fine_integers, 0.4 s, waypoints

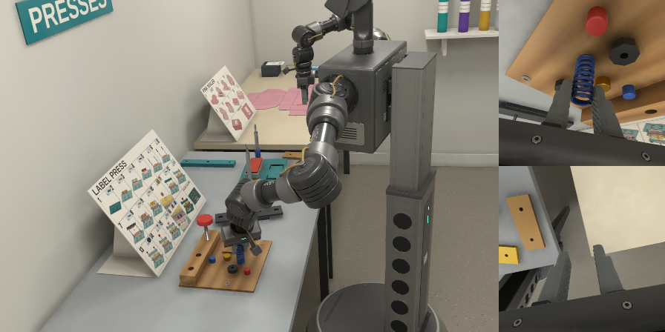R 460 -420 992, 0 0 -100, 27 -96 0, 29. L 271 501 842, 36 -34 -87, 70 72 1, 24. Base. Camera -508 1626 1759, 48 -76 -43, -86 -49 -9
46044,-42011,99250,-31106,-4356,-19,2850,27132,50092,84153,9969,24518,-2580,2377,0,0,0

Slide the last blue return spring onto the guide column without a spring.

46051,-42035,99234,-31104,-4356,-19,2850,28200,48404,88281,9967,24520,-2582,0,-1,0,-4
